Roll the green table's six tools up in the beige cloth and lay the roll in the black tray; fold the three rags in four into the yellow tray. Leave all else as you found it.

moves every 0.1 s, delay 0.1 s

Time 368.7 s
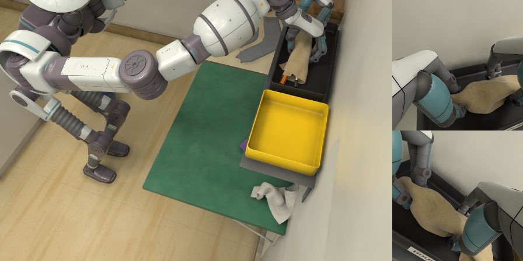C556 R587689454505600492596493472035t521530653i530586655m506586655e461675418 L599689481486585450408507538000t520466652i530447651m507448650e500682589

hold
hold
hold
R499500500t501498500i500502500m500502500
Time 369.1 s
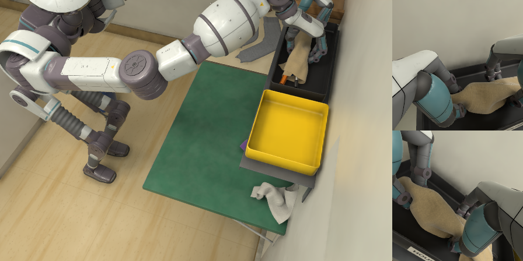C556 R587689454505600492596493472040t521528653i530588655m506588655e461675418 L599689480486585450408507538000t520466652i530447651m507448650e500682589

hold
hold
Lt503485497i499511495
Rt500498500i500502500m500503500 Lt502486498i499504498m500496501
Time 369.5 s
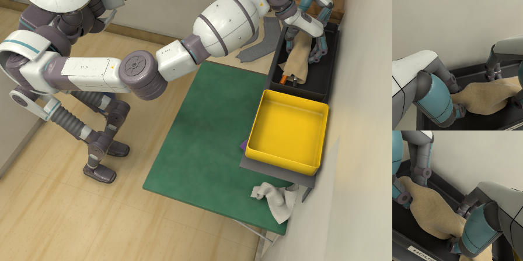C556 R586689454505600492596493472043t522526653i530590655m506590655e461675418 L599689480486585450408507538000t520466652i530447651m507448650e500682589

Lt502488500i500491502m499487504
Lt501489501i501482503m499481504
Li501481504
Lt501492501i501481502
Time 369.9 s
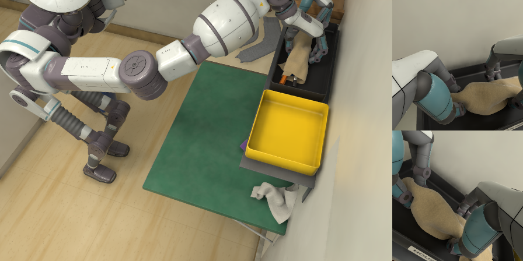C556 R586689454505600492596493472047t522524653i530592655m506592655e461675418 L599689481486585450408507538003t521459653i529437654m506434653e500682589

Lt501497500i501490500m500497501
Lt500499500i500499499
Rt500499500i500501500 Lt500502499m500499500
Rt500497500i500502500m500502500 Lt500505500i499500500m500496500
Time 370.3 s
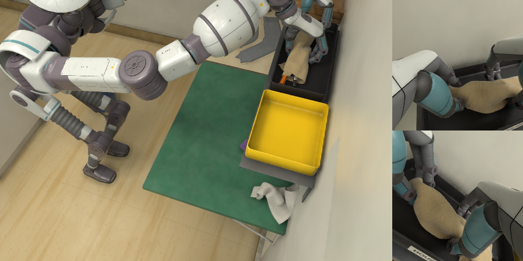C556 R586689454505600492596493472047t522524653i530592655m506593655e461675418 L599689480486585450408507538008t522455653i530425655m506428655e500682589

R499500500 L500500501i500498500
Rt500498500
Ri500501500
Rt500498500i500502500m500502500 Lt500504500i500496500m500496500
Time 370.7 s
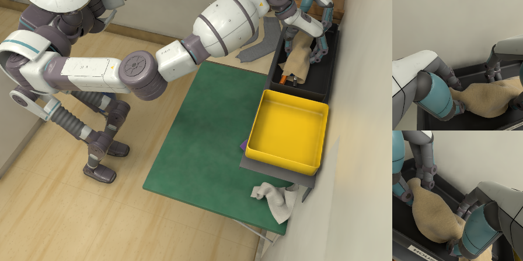C556 R586689454505600492596493472052t521522653i530594655m505594655e461675418 L599689481486585450408507538014t521459653i530424654m506425655e500682589

Lt500504500
Ri500502500
hold
hold
